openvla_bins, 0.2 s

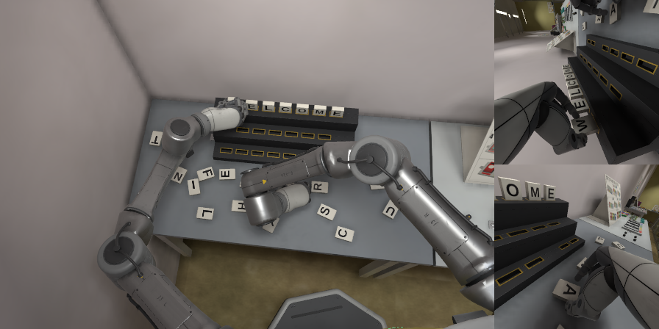R 134 75 1260, -2 0 100, 98 -22 2, 25, tips 14 22 134, 16 79 135, 7 47 80, -11 44 71. L -39 -178 1214, 14 -61 78, -99 -6 13, 17, tips 15 -27 134, 16 -72 135, 7 -48 68, -11 -46 60. Base. Camera 2088, -6 -35 -94

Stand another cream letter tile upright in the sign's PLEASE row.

128 129 133 128 128 128 61 128 128 128 128 128 128 128 128 128 128 128 128 128 129 130 124 127 129 6 127 129 128 128 128 128 128 128 128 128 128 128 128 128 128
